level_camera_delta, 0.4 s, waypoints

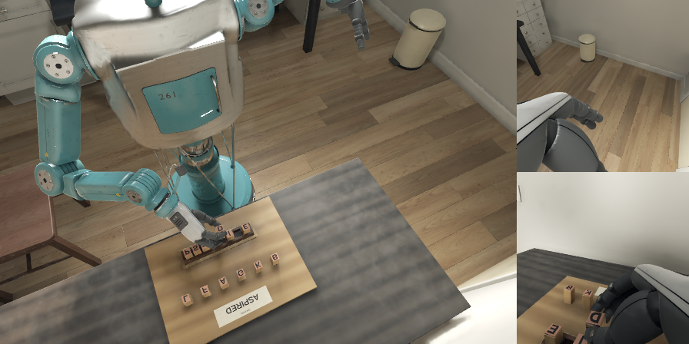R -107 764 277, 60 78 16, 39 -11 -91, 15, tips 16 33 124, 23 62 125, 6 62 125. L 258 481 667, 42 75 -52, -34 -40 -85, 96, tips 15 12 123, 21 -106 124, 4 -106 125. Base. Camera 1675, 0 86 51, 100 0 0

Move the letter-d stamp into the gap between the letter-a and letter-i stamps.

R498527500494497494486t502518494i499491497m500492497 L500500500 B500500500
